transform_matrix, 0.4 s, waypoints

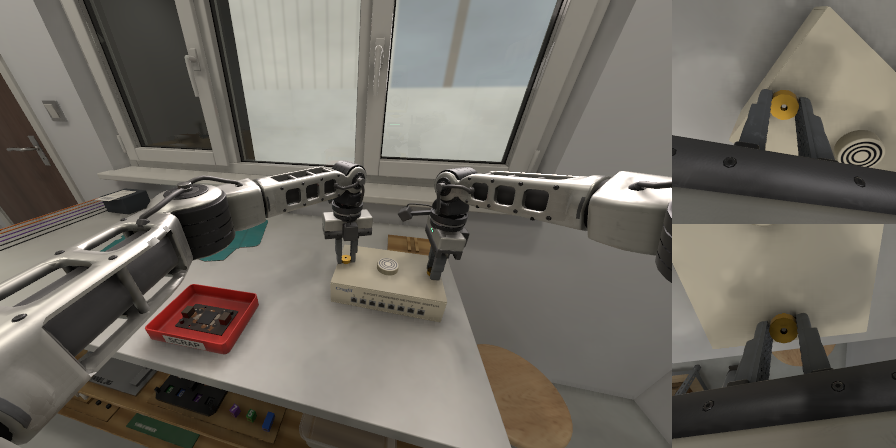R 583 -104 81, 0 0 -100, 100 9 0, 25. L 583 106 81, 0 0 -100, 40 -92 0, 24. Base. Camera 129 22 428, 85 21 -48, 24 -97 0
right matrix: -0.092 0.996 -0.001 0.583 0.996 0.092 0.001 -0.104 0.001 -0.001 -1.000 0.081; gripper: 0.025
left matrix: 0.918 0.396 -0.003 0.583 0.396 -0.918 -0.001 0.106 -0.003 0.000 -1.000 0.081; gripper: 0.024
base: 0.000 0.000 0.000

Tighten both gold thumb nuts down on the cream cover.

right matrix: -0.081 0.997 -0.001 0.583 0.997 0.081 0.001 -0.104 0.001 -0.001 -1.000 0.082; gripper: 0.036
left matrix: 0.923 0.384 -0.003 0.583 0.384 -0.923 -0.001 0.106 -0.003 0.000 -1.000 0.083; gripper: 0.035
